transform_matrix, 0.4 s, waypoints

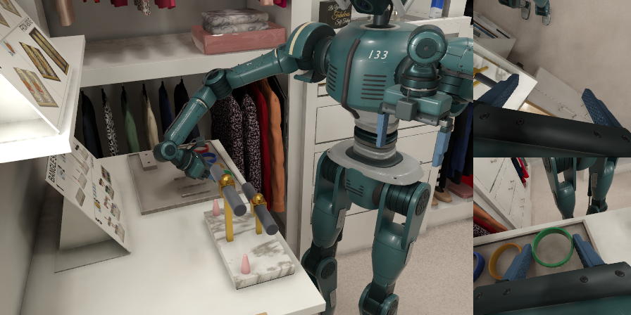R 334 -338 43, -77 29 -57, 35 93 0, 70. L 308 267 338, 0 0 -100, 0 100 0, 110. Base. Camera 1034 617 710, -56 -69 -46, -77 64 -4
right matrix: -0.537 0.355 -0.766 0.334 0.205 0.935 0.290 -0.338 0.819 -0.001 -0.574 0.043; gripper: 0.070
left matrix: -1.000 -0.001 0.000 0.308 -0.001 1.000 0.000 0.267 0.000 0.000 -1.000 0.338; gripper: 0.110
base: 0.000 0.000 0.000

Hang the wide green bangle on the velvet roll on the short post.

right matrix: -0.608 0.326 -0.724 0.335 0.138 0.941 0.308 -0.311 0.782 0.087 -0.618 0.096; gripper: 0.060
